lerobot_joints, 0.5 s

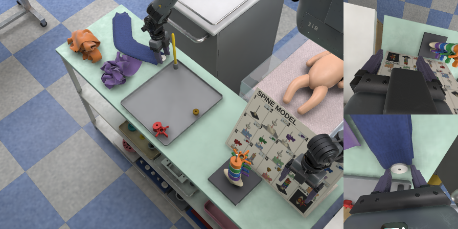R joints 44 70 -120 51 -13 34 -10, 225 -675 22, 3 19 -98, -96 -27 -8, 53. L joints -12 2 -8 126 -17 -98 25, 393 182 232, 29 0 -96, 0 -100 0, 94. Torso joints 609. Base. Camera 949 312 1504, -31 -42 -85, -73 68 -7
{"right_j1.pos": 43.6, "right_j2.pos": 69.7, "right_j3.pos": -120.4, "right_j4.pos": 51.2, "right_j5.pos": -13.1, "right_j6.pos": 33.5, "right_j7.pos": -10.5, "right_grip.pos": 56, "left_j1.pos": -12.1, "left_j2.pos": 1.8, "left_j3.pos": -7.9, "left_j4.pos": 126.4, "left_j5.pos": -17.3, "left_j6.pos": -97.6, "left_j7.pos": 25.0, "left_grip.pos": 100, "t1.pos": 609.4, "forward.pos": 0.0, "left.pos": 0.0, "turn_left.pos": 0.0}

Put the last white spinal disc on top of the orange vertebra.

{"right_j1.pos": 43.6, "right_j2.pos": 69.8, "right_j3.pos": -120.3, "right_j4.pos": 51.5, "right_j5.pos": -13.1, "right_j6.pos": 33.2, "right_j7.pos": -10.5, "right_grip.pos": 28, "left_j1.pos": -12.1, "left_j2.pos": 1.8, "left_j3.pos": -7.9, "left_j4.pos": 126.4, "left_j5.pos": -17.3, "left_j6.pos": -97.6, "left_j7.pos": 25.0, "left_grip.pos": 100, "t1.pos": 609.4, "forward.pos": -0.1, "left.pos": -0.1, "turn_left.pos": 0.0}
